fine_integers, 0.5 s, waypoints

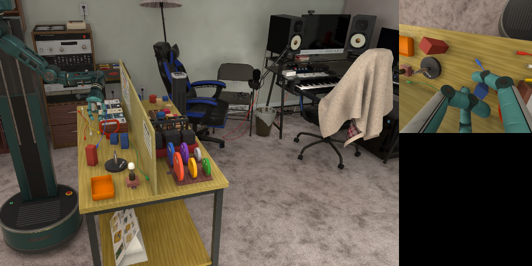R 334 440 1012, 31 -13 -94, -87 35 -34, 32, tips 0 30 107, 19 11 152, -19 11 152. Base. Camera 2137 408 1792, -84 31 -45, 33 94 3
33421,43956,101194,-16342,24182,-4239,3217,0,2959,10650,1895,1094,15224,-1878,1084,15207,0,0,0

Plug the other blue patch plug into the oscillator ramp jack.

33485,43522,87764,-16385,24134,-4242,3133,0,2961,10636,1860,1095,15210,-1895,1036,15211,-2,0,1
